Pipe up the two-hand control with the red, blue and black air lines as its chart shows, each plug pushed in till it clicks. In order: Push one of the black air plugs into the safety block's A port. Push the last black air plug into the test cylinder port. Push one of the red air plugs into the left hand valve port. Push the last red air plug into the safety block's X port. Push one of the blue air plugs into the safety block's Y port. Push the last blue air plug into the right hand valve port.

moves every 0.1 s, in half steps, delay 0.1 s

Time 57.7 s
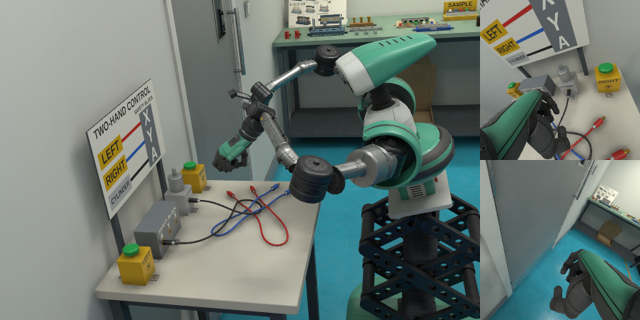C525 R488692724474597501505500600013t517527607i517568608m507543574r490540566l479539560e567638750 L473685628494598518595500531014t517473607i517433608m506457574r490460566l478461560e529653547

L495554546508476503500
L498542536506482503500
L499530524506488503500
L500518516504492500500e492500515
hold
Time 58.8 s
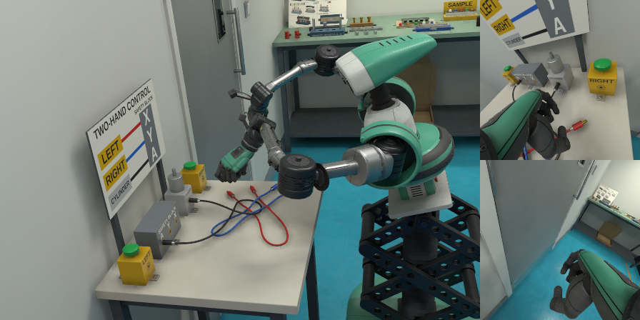C525 R488692724474597501505500600013t517527607i517568608m507543574r490540566l479539560e567638750 L471698640489597520587500549014t517473607i517433608m506457574r490460566l478461560e521656559

L487544521485500492500
L490558517487500494500
L495562511492500497500
L498556504e495516511
L500540500500500500500t500497500i500503500
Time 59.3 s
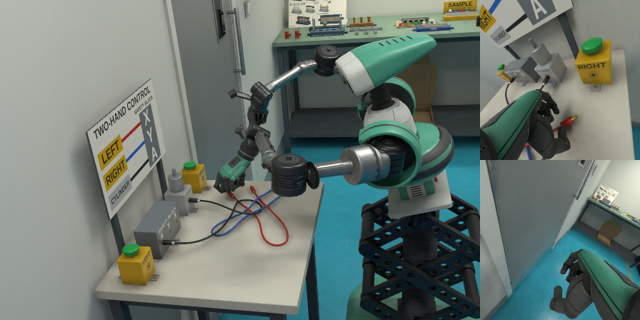C525 R488692724474597501505501600013t517527607i517568608m507543574r490540566l479539560e567638750 L469712643494599510587501549014t517473607i517433608m506457574r490460566l478461560e516660568

L500524500t501495500i501505500
L502514500
L500506500i500505500
Li500505500
Lt500498499i501505500
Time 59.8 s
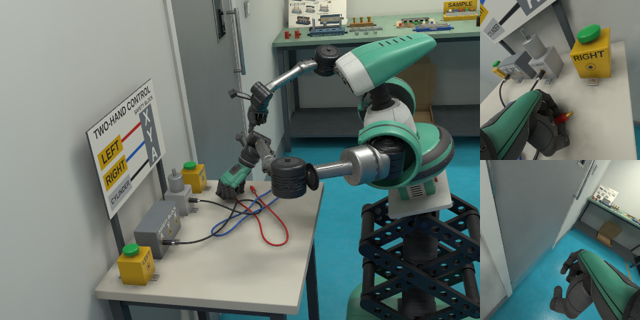C525 R488692724474597501505501600013t517527607i517568608m507543574r490540566l479539560e567638750 L469717643494599510587501549006t518468607i518439608m507457574r490460566l478461560e516662569

Lt500497500i501505500
Lt500496498i501504498m500500499r500500499l500500499
Lt502485492i503514491m500500497r500500497l501500497
Lt503476484i505521483
Lt504475483i506523482m500500497r500500497l501499497
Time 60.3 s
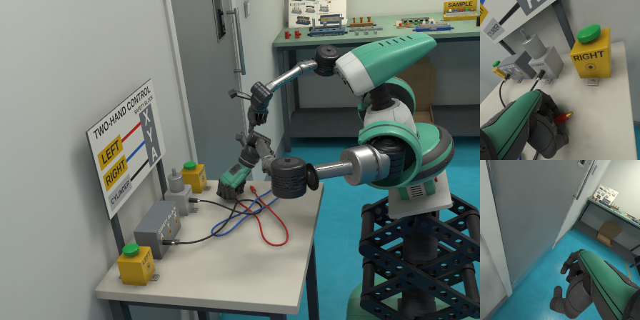C525 R488692724474597501505501600013t517527607i517568608m507543574r490540566l479539560e567638750 L469717643494599510587501549002t518466606i518443607m507457572r490460564l479461558e516662569

Lt504474483i506524482m500500497r500500497
Lt504475485m500500497r500500497l500500498
Lt503476485m500500497r500500497l500500498
Lt503476484m500500497r500500497l500500498
hold
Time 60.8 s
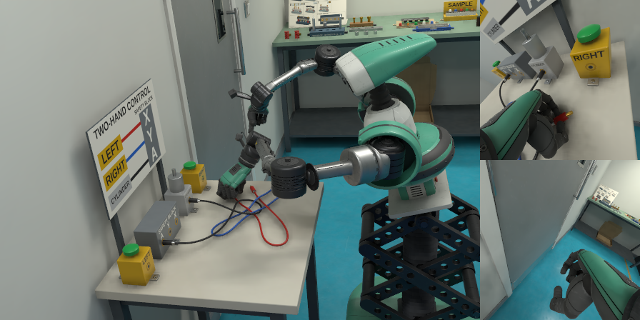C525 R488692724474597501505501600013t517527607i517568608m507543574r490540566l479539560e567638750 L469717643494599510587501549000t518464605i518442607m507457568r490460560l479460554e516662569

L502492498i506525481m500500497r500499498l500499498
L502484496
L499472492500498500500
L496462485500496500500m500499498r499499499l500499499
L489454471498492502500
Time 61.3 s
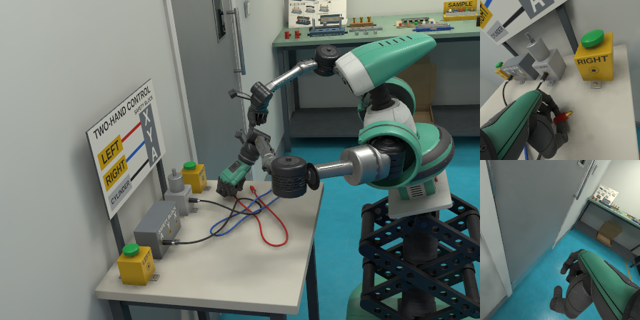C525 R488692724474597501505501600013t517527607i517568608m507543574r490540566l479539560e567638750 L469713642493599510587501550000t518464605i518442607m507456564r491459557l478459552e516661568

L485452454498488502500
L477454435498482502500m500499500r500499499e516476466
L473460420496478502500
L473470408496474504500
L474480400496472504500
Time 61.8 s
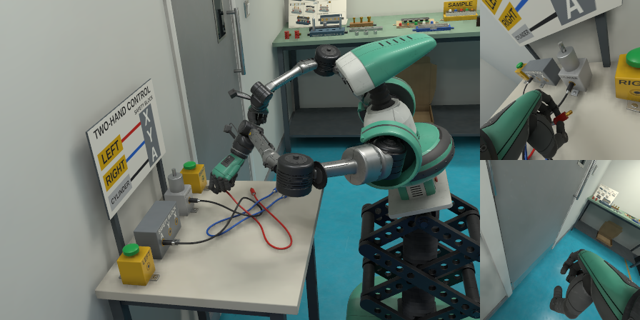C525 R488692724474597501505501600013t517527607i517568608m507543574r490540566l479539560e567638750 L464702626491599507578503562001t518464605i518442607m507455563r490458556l478458551e520656561

L474488394496472502500
L474492394496472502500e525502457
L476492394496472504500e527498459
L476492394494474503500e527498463
L476494394494474501500
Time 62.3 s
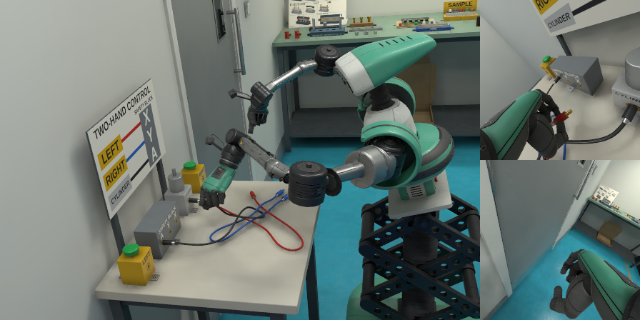C525 R488692724474597501505501600013t517527607i517568608m507543574r490540566l479539560e567639750 L457699598487599501559507580001t519464605i518442607m507455563r490458556l478458551e527657549

L476498392494472501500
L476500392494472501500
L476502394494472501500
L476506396494474501500e514504484
L478510397496474502500e512500487
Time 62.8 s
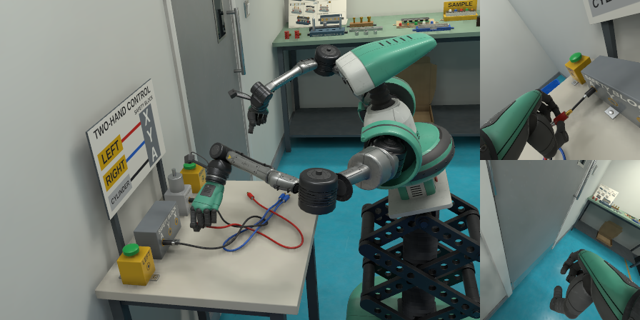C525 R488692724474597501505501600013t517527607i517568608m507543574r490540566l479539560e567638750 L452699569487599493537512592001t519464605i518442607m507455563r490458556l478458551e532659542

L476510394496472502500
L476510394494472501500t502476485i506525479
L478512399494474499500
L479510407496476500500
L484506434496484502500
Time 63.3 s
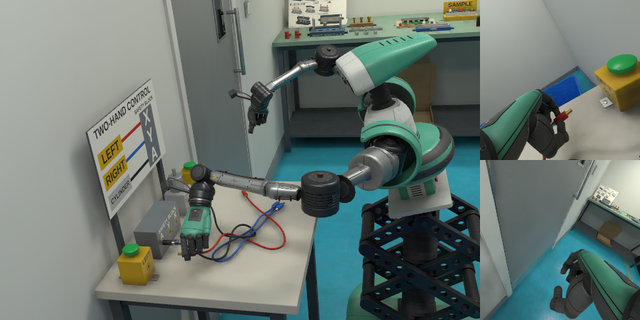C525 R488692724474597501505501600013t517527607i517568608m507543574r490540566l479539560e567638750 L446702540490599486513515598001t519464605i518442607m507455563r490458556l478458551e533660540

L493502459498492502500
L495500471500494500500
L497500473504496500500
L501498490508504499500
L507496505512510499500
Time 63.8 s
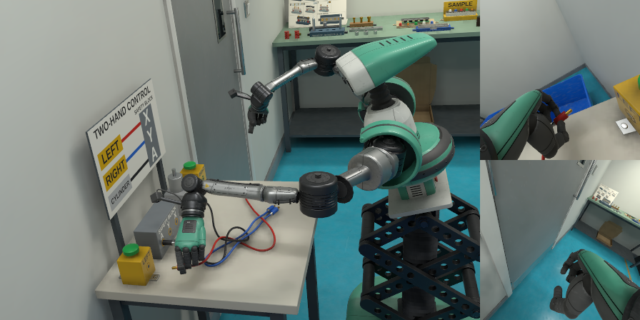C525 R488692724474597501505501600013t517527607i517568608m507543574r490540566l479539560e567638750 L444703530491599486505514599001t520464605i518442607m507455563r490458556l478458551e532661541

L512490520516516498500
L515490528516516498500
L511492523512514497500e516492486
L506496515508510499500
L503498508
